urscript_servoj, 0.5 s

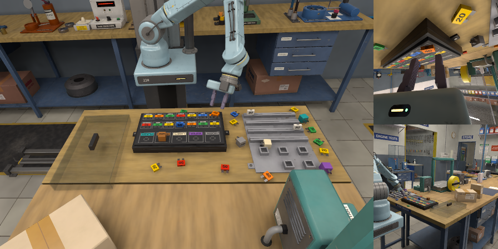R joints -77 55 -47 107 3 26 63, 501 302 937, 47 -29 -83, 51 86 -1, 35. Torso joints 584. Base. Camera 1229 185 1485, -75 -3 -66, 1 100 -5
servoj([-1.3451, 0.9523, -0.8152, 1.8643, 0.0500, 0.4530, 1.1053])
rq_move(133)
set_torso([0.584])
set_base([0.000, 0.000, 0.0000])

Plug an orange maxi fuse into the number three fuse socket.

servoj([-1.3693, 0.9769, -0.8403, 1.8644, 0.0538, 0.4493, 1.1334])
